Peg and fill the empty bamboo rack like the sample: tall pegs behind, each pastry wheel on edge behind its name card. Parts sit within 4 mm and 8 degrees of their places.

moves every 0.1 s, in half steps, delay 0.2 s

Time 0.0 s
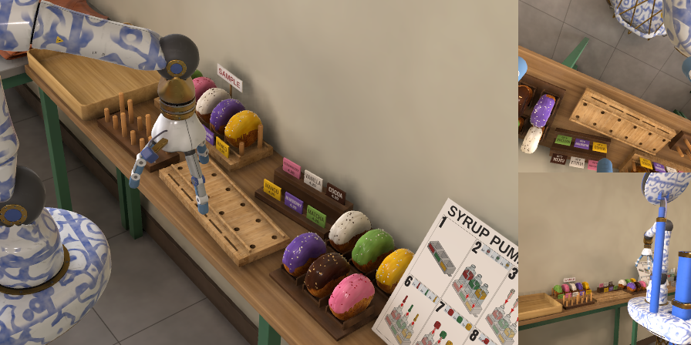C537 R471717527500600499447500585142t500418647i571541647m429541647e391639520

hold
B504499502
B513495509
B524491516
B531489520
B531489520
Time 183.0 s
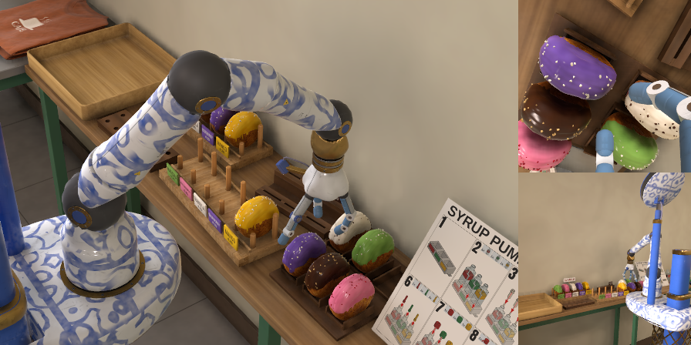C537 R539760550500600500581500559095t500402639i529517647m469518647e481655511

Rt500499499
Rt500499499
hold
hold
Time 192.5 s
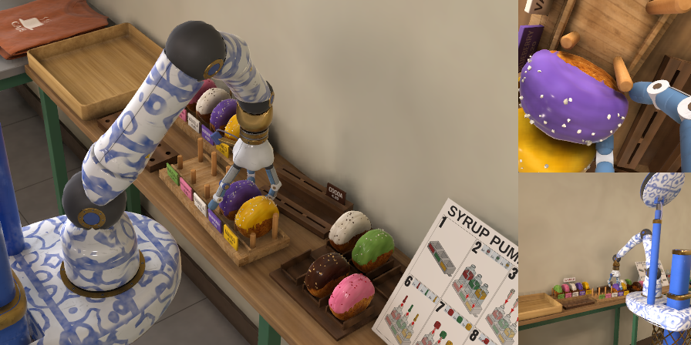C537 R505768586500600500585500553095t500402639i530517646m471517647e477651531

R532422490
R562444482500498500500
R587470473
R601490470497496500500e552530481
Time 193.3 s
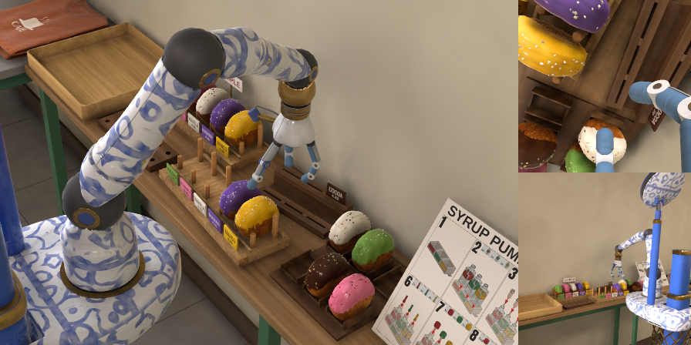C537 R530751578500600500583500555095t500402639i530517646m471517647e483655523

R604500470500496497500
R603502469500496497500
R587520473
R566536481500498497500
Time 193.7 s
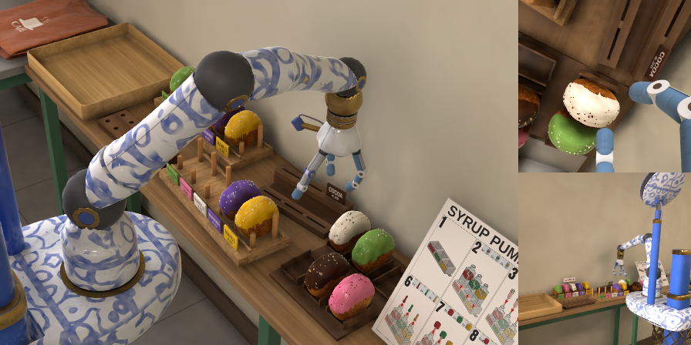C537 R552751571499600500582501558095t500402639i530517646m471517647e494665522

R537540491500498497500
R514534497
R501520501
hold
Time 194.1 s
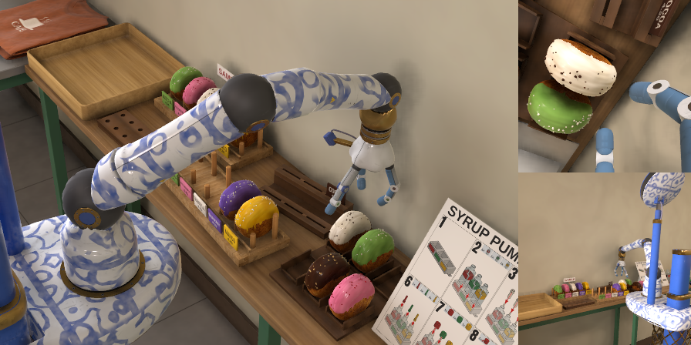C537 R564758568499600500581500559095t500402639i530517646m471517647e501672523

hold
hold
Rt500497498i493497500m506496500
hold
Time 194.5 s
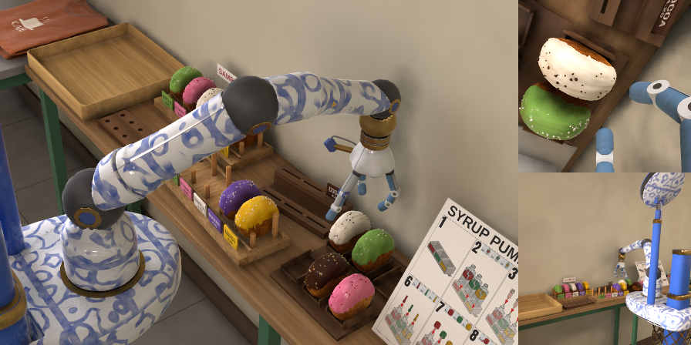C537 R564759568500600500581500559095t500402639i530517646m471517647e501672523

hold
hold
hold
hold
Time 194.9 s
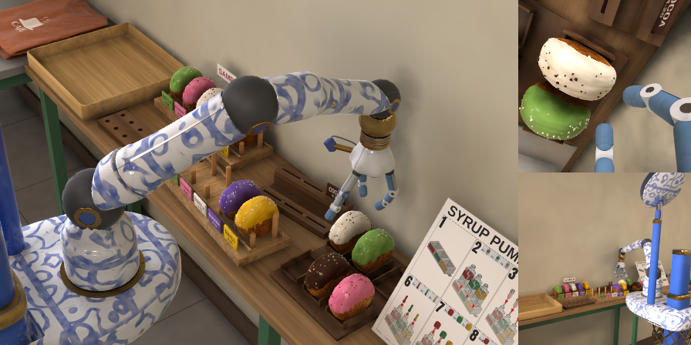C537 R564759568500600500581500559087t500399637i523514646m477513647e501672523

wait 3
R500518500e508512497
R501538501500502500500e514520497
R503556500
R500562500
R500552500
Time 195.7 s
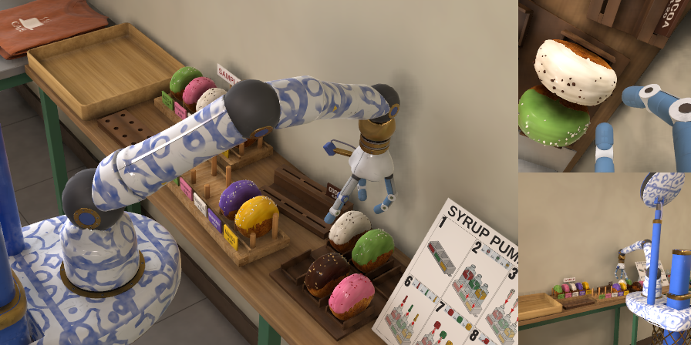C537 R564764568500600500581500558087t500399637i523514646m477513647e503676523

R500534500
R500516500
hold
hold
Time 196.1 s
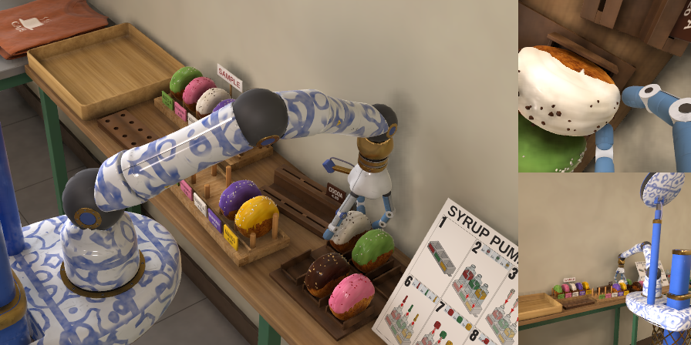C537 R564774568500600500581500558087t500399637i523514646m477513647e505679523

hold
Rt500524510i496497500m505497500
hold
Ri496497500m505497499
Rt500513503i496497498m505496497
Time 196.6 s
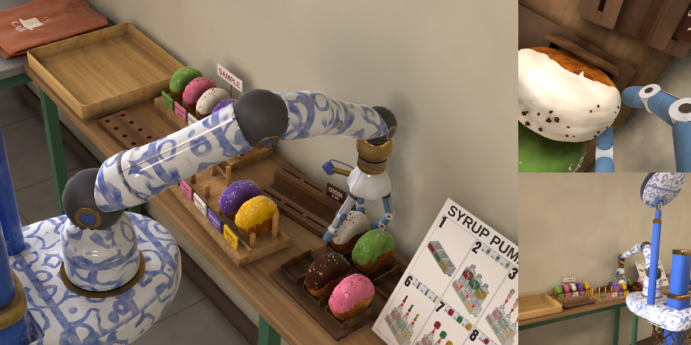C537 R564774568500600500581500558077t500410643i521513647m478512647e505679523

Rt500512503i494495497m506494497
Ri495495497
R500498500
R500486500
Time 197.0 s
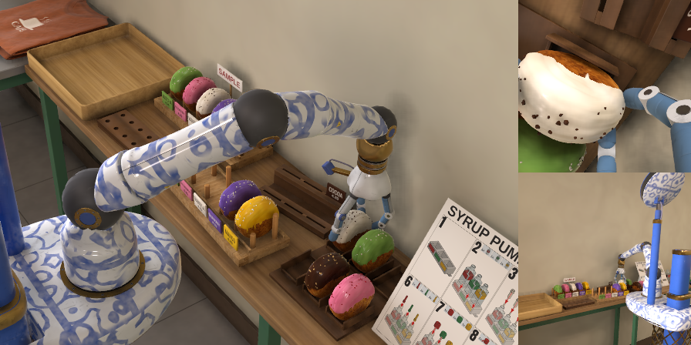C537 R564774568500600500581500558073t500417644i521515647m480515647e505679523

R500472500
R500458500
R497450500
R486440506499500501500t500507503i496496499m505496498
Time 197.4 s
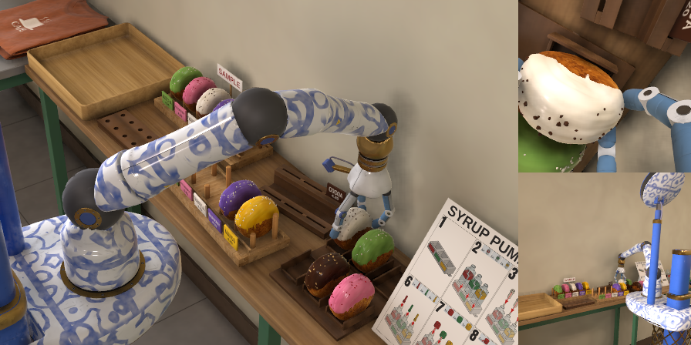C537 R564771568500600500581500558071t500418644i520515646m480514647e503676523

R473432513
R451432522499502501500e463454498
R431436531500502500500e455448498
R417446537500502500500
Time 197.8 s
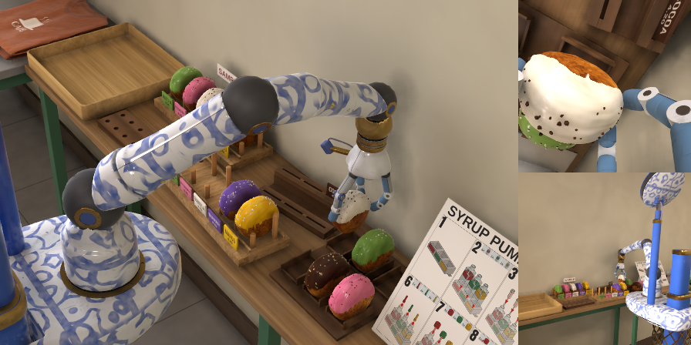C537 R560758570500600500582500558069t500420645i520515647m481514647e498669523

R411458539
R406468542500502503500
R404474544
R403480542499502501500
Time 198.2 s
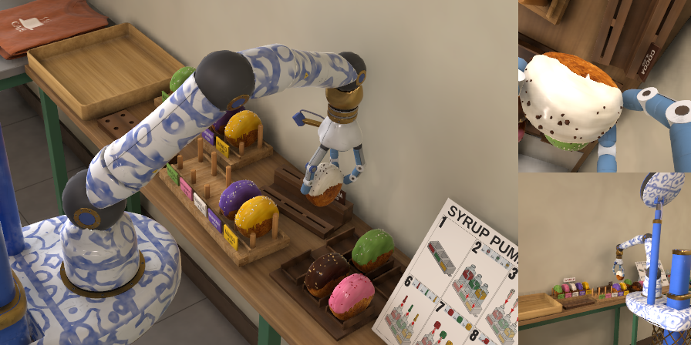C537 R543748578501600500582499557068t500420646i519514647m482514647e486657525

R403486542499502501500
R402494544e459476513
R403498545500502503500t500506501i496496498m504496498e465480513
R404508544e468484516
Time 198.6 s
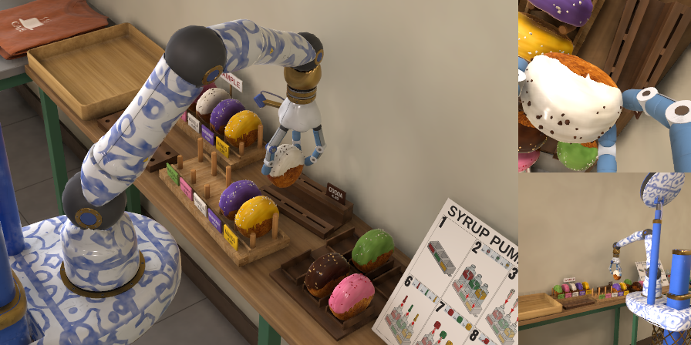C537 R523744587501600499583500556068t500421646i519514647m482514647e475650528

R407518541501502501500e472488520
R417532537501502501500i497497498m503496498e485496521
R435540529
R461540518
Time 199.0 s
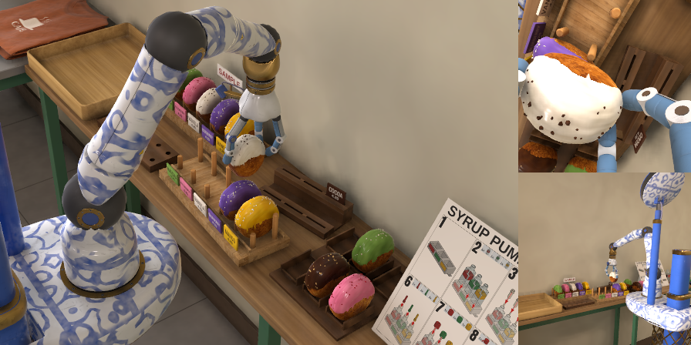C537 R503747596501600500584499554067t500421645i519514647m482513647e469648532

R483532506
R496518501
hold
Ri496496499
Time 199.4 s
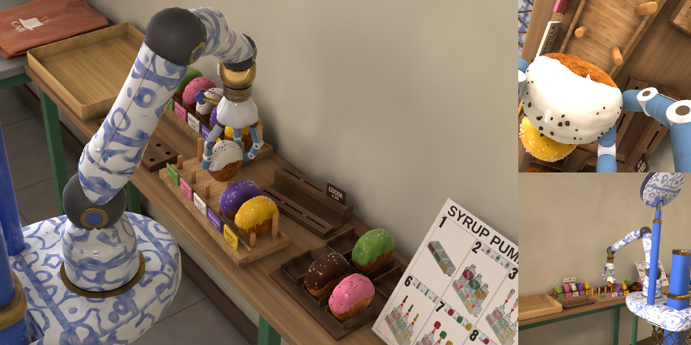C537 R496754599500600500584500554066t500421645i519514646m482513646e471649535

hold
R500500500
R501504499500502500500
R503512500
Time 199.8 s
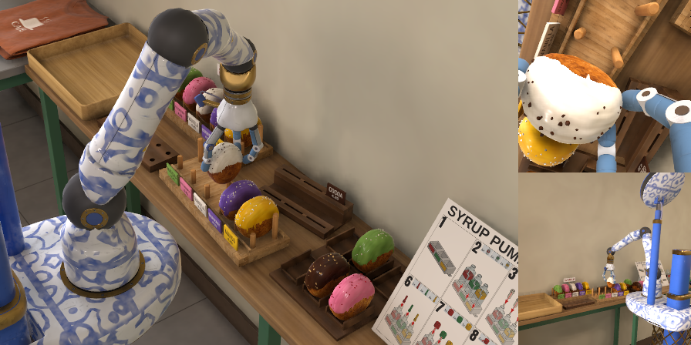C537 R496755600500600500584500554066t500422645i518514646m482513646e471649535

R503528500
R501542501
R500550500
R499550499
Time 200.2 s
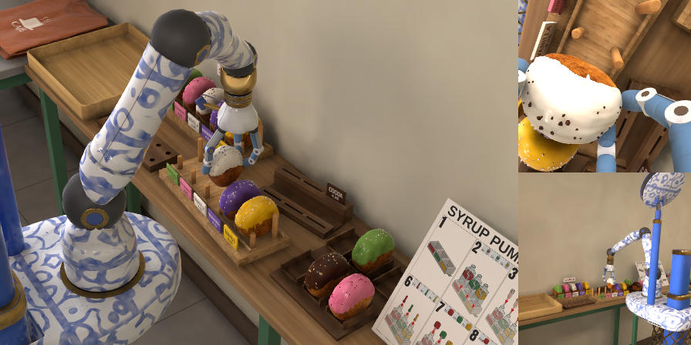C537 R496759600500600500585500553066t500422646i518514646m482513646e474651537

R500540497
R500528500
R500518500
R500510500
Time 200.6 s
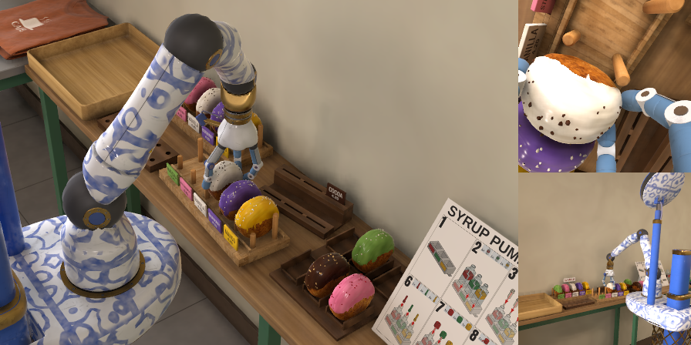C537 R496769599500600500585500553066t500422646i518514646m482512646e478654540

R500504500
hold
hold
R500502500500502500500t500502501i501501500m499501500
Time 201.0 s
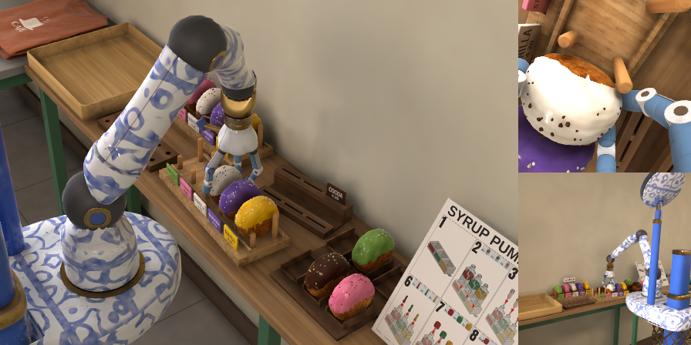C537 R496771600500600500584500553066t500421645i518514646m482512646e479655541

Rt500498500
R500500500500500500500i502500500m499500500
Rt500498499i502499500m498500500
Rt500497499i502499500m498499500
Rt500497499i502499500
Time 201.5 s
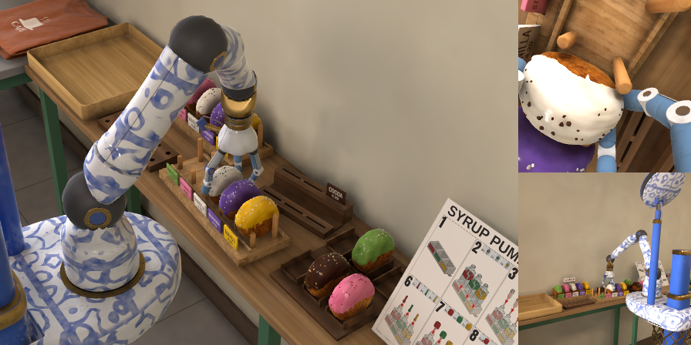C537 R496771600500600500585500553070t500419645i520515647m481514646e479655541

Rm499500500
Ri501500500m499501500
Ri501501500m499502500
Rt500501501i500502500
Rt500502501i500503499
R500502500t500502501i501502499m499501499
Rt500502501i502499499m498499499
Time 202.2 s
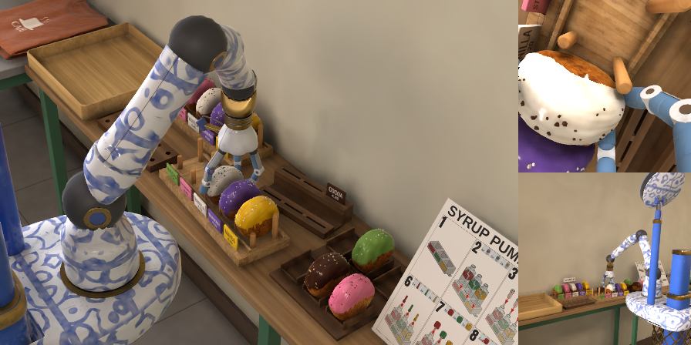C537 R496771600500600500585500553077t500415644i522517646m478516646e479655541

Rt500498499i503499500m497499500
Rt500497499i504499501m497499501
Rt500496498m497501500
Rt500498499i503500500m498501500
Rt500500501m498501500
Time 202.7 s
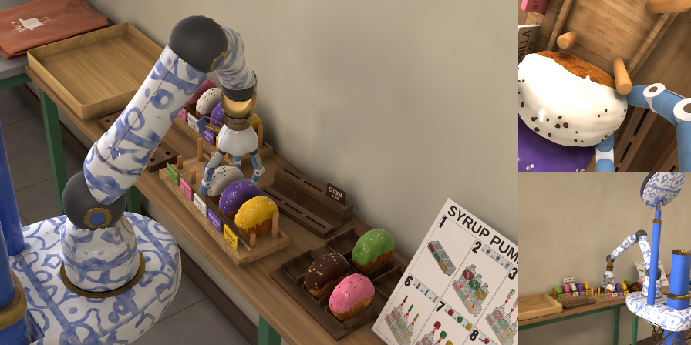C537 R496771600500600500585500553083t500412643i526516647m474515646e479655541

Rt500502501i502501500m498501500
Rt500501501i502501500m498501500
Rt500499500m498501500
Rt500499500
Rt500499499m499501500
Rt500498499
Rt500499499
Rt500495498
R499498499t500495498
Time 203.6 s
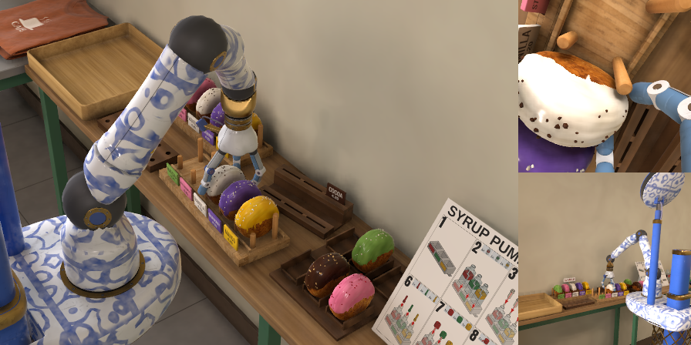C537 R496771600500600500585500553089t500410642i529517646m471517646e479655541

R499496499
Rt500495498
R500496500
R500484500
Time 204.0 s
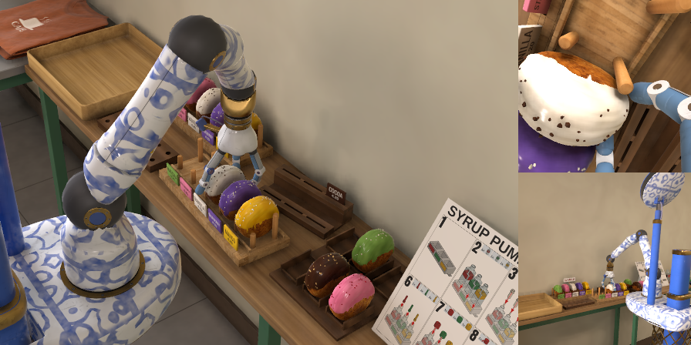C537 R496771599500600500585500553093t500404640i529517646m471517646e479655541

R503468500
R503440500e478480476
R504416496t500501500e467472468
R517412480e460470461
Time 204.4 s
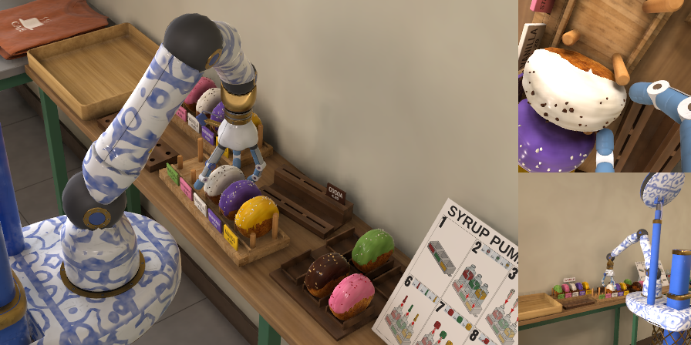C537 R497764600500600500585500553094t500402639i529517646m471517646e476652538

R531424460e461474460
R550454440500498500500t500499500
R563482424
R568498418499498501500
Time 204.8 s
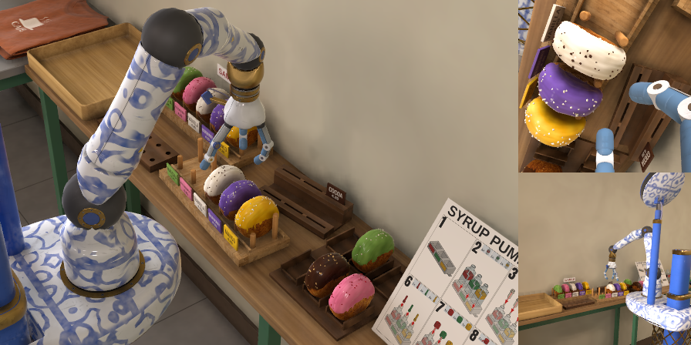C537 R502748592500600500584500553094t500402639i529517646m471517646e468646530

R568500416t500502500
R568500416499498499500
R568500416t500501500e511506463
R569500417499498499500t500499499
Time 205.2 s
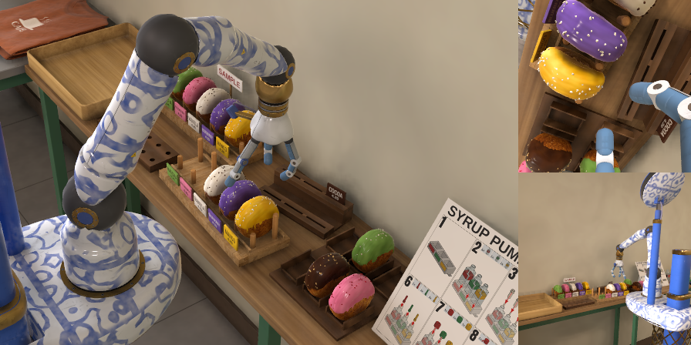C537 R517748574500600500584500555093t500404639i529517646m471517646e468646522

R569500417
R567500417499498499500t500499500
R567500417499496499500
R568500416
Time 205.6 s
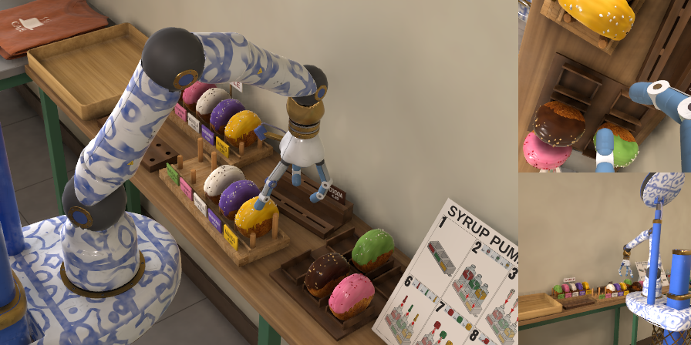C537 R531748557500600500583500556094t500402639i529517646m471517646e472649515

R568500418e529524461
R568500418499498499500e531526460
R568500416
R567500417
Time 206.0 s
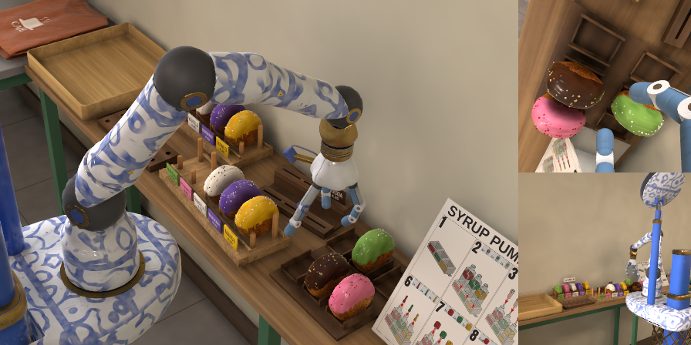C537 R545748539500600500582500558094t500402639i529517646m471517646e478653507

R565504421500498500500
R551528438
R533554460
R515554481
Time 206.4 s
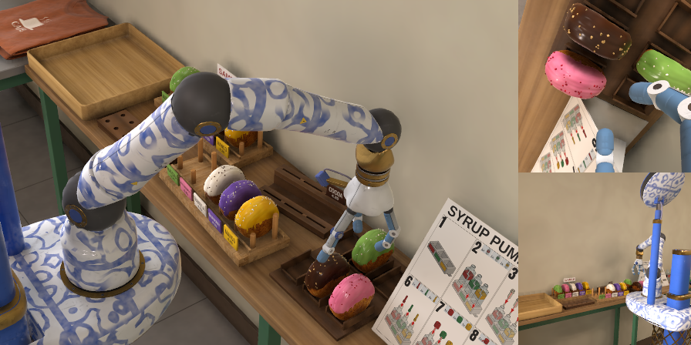C537 R558751523499600500581501559094t500402639i529517646m471517646e486660501

R504538493
R500520500
hold
hold
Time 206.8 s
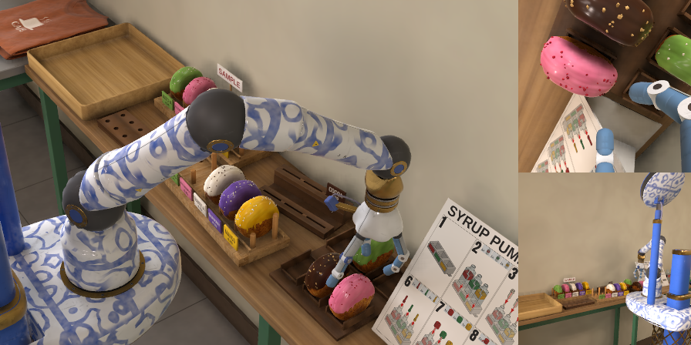C537 R560759520499600500581501559094t500402639i529517646m471517646e489664499

hold
Rt500496497i494496500m506496500
hold
Rt500497498
hold
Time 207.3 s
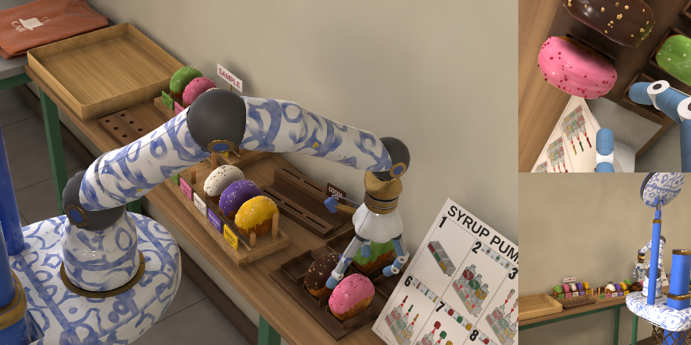C537 R560759520499600500581501559092t500400638i527515646m473516646e489664499

hold
hold
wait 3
R499518501
R499538501e510514490
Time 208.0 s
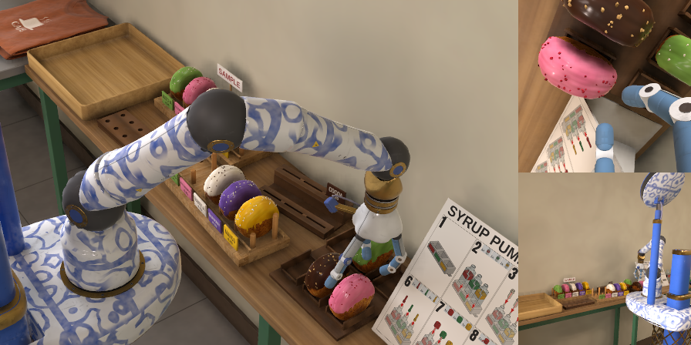C537 R560759520500600500581501559087t500398636i523513646m477513646e489664499

R499554501
R499560499
R500550500500500497500
R499534501
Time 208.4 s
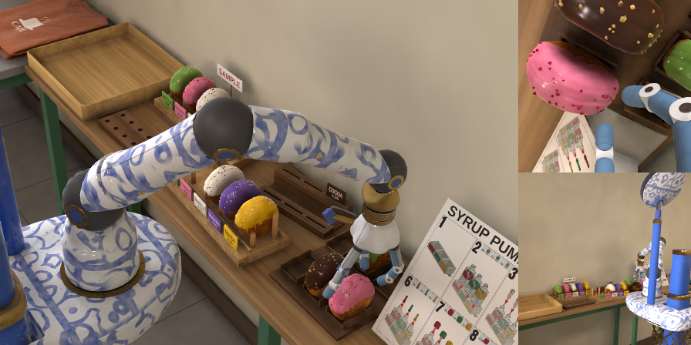C537 R560770520499600500581501559087t500398637i523513646m477513646e493668498

R499516501
R500506500
hold
Rm500500501
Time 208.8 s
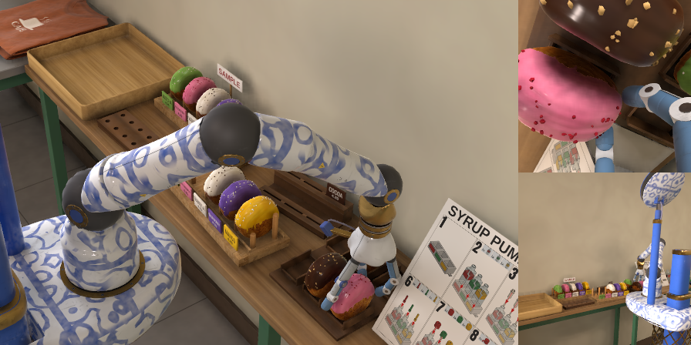C537 R560774520501600500581500559087t500398637i523513646m477513646e494670498

Rt500522510i498499500m502499500
Rt500525510i496498500m504498500
Rm505497500
Rt500510503i495497498m506496498
Rt500508503i493494497m509495496
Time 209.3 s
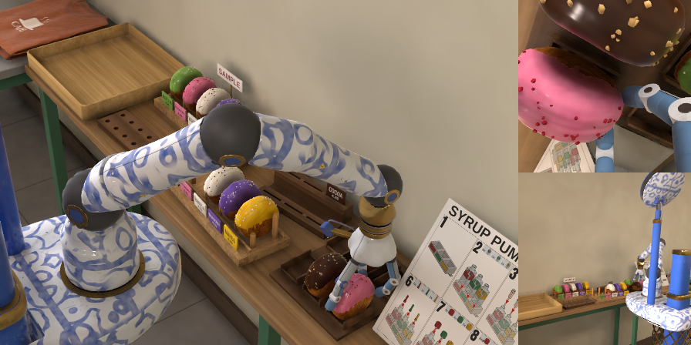C537 R560774520500600500581500559077t500414644i523515647m477514647e494669498

Rm508496497
Rt500507503m506497498
R500498500
R500484500
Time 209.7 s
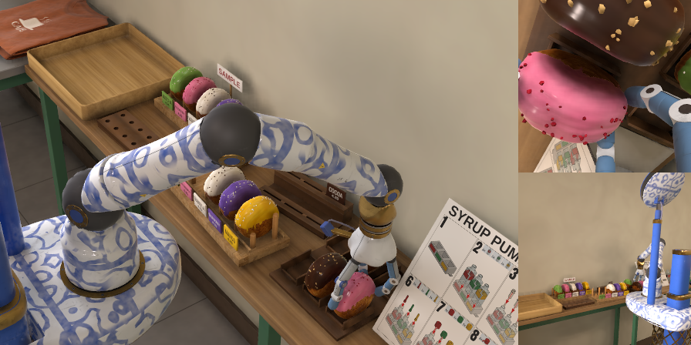C537 R560774520500600500581500559075t500416644i523515647m479514647e494670498

R500468500
R499452501
R497438506
R488420516i493496498
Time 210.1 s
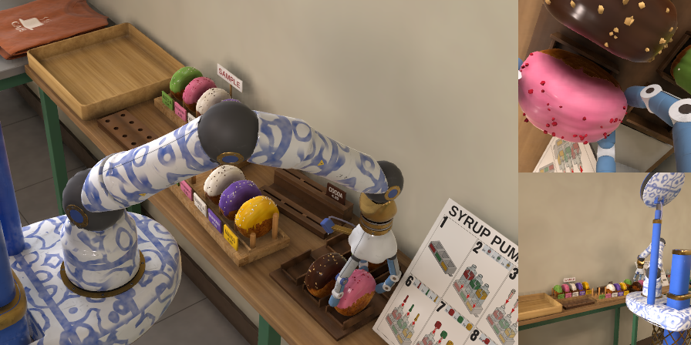C537 R560770520501600500581500559075t500417645i523515647m479514647e492667498

R478408529e462460513
R461412546500502503500
R449426562
R439448577
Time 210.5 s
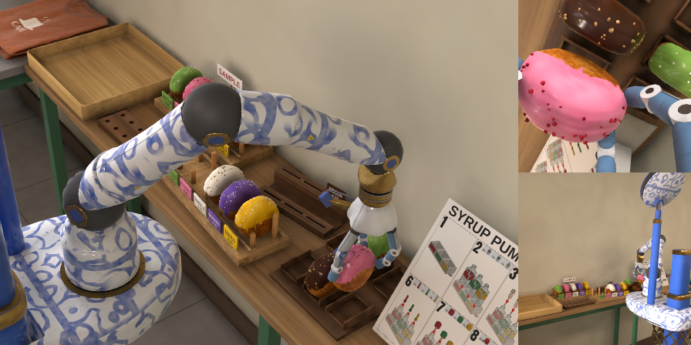C537 R557753525501600500581499558074t500418645i523515648m479514647e484658502

R433470586500500500500
R431488589500502500500
R429496590e471478533
R429500590
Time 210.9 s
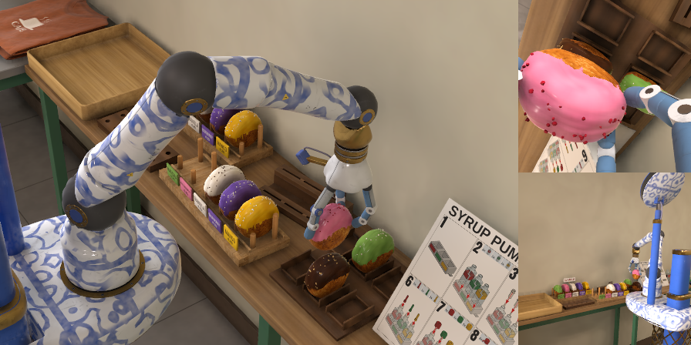C537 R544743541501600500582500558074t500418645i523515648m479514647e474650510

R428500589501502501500
R428500592
R428500592
R429498590500502503500
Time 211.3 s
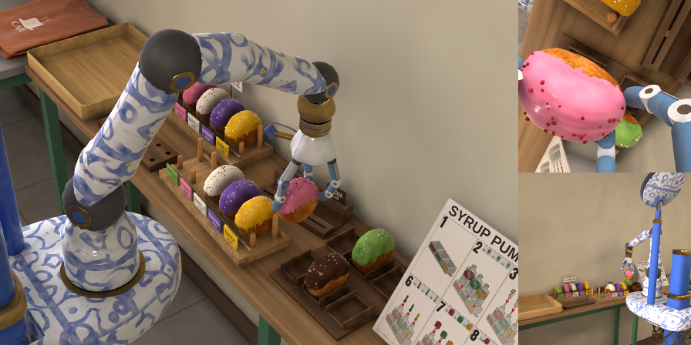C537 R529743560501600500583499556073t500418645i522515647m479514647e468646518

R429498587e495498528
R429498590
R429500590501502501500
R429500590
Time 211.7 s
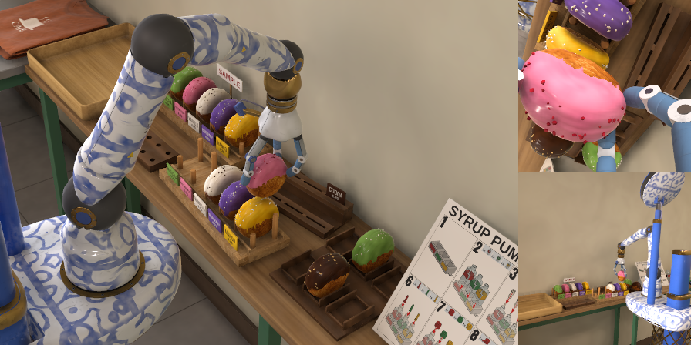C537 R514743579500600499583500555073t500418646i522515647m479515647e466646525

R428500589
R428498589
R431502586e518514542
R443526573501502501500
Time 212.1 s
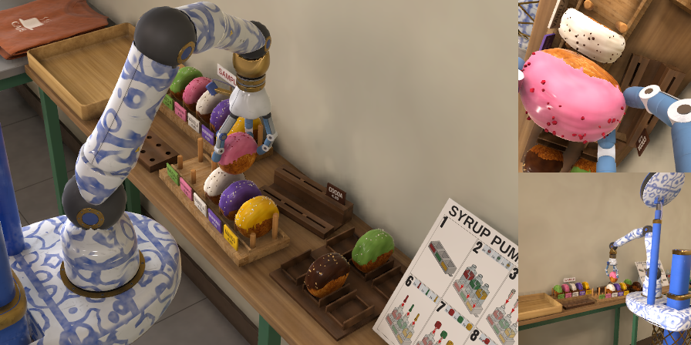C537 R499744599501600499584500555073t500418646i522515647m479515647e467647534

R458550554
R476552530
R490540510
R499522499
